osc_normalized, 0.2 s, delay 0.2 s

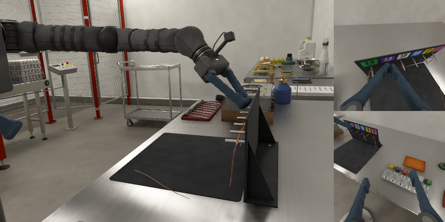R 495 -332 193, 74 18 -65, 37 -92 17, 124. L 854 104 138, 62 -41 -67, -55 -83 1, 0. Camera 805 -610 299, -22 95 -25, 98 21 -5

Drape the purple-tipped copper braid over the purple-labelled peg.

[0.000, 0.000, 0.000, 0.000, 0.000, 0.000, -1.00, 0.000, -0.001, -0.002, 0.000, 0.000, 0.000, 1.00]
